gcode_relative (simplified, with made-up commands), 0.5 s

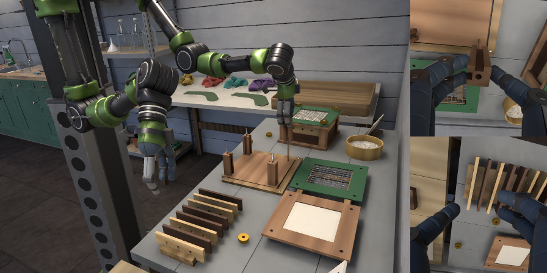R 402 -400 203, 0 0 -100, -8 100 0, 45, tips 0 -31 145, 12 31 146, -12 31 146. L 648 75 169, 3 0 -100, 22 97 0, 20, tips 0 19 145, 12 -18 146, -12 -18 146. Base. Camera 715 -913 565, -32 86 -40, 95 31 -10

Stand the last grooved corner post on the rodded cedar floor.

T1 G91 G1 X0.0 Y0.0 Z0.0 A0.0 B0.0 C0.0 S45.1
T2 G91 G1 X2.2 Y0.7 Z-22.3 A-0.3 B1.7 C0.0 S5.0
